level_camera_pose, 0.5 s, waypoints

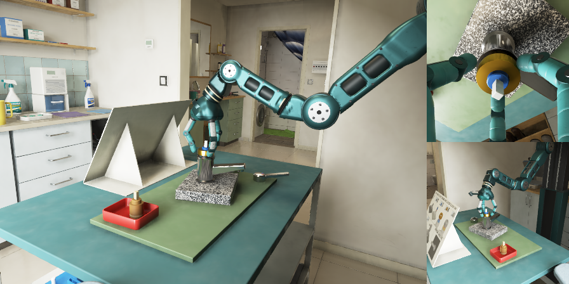R -15 227 889, 0 100 0, 99 0 -16, 52, tips 0 -35 152, 29 16 153, -30 17 153. Camera 371, 1 22 97, 100 -4 0
R496557472500600500599500484052t500500500i500500500m500500500

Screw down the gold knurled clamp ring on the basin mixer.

R496557472500600500595500532057t500499500i503502500m498501500
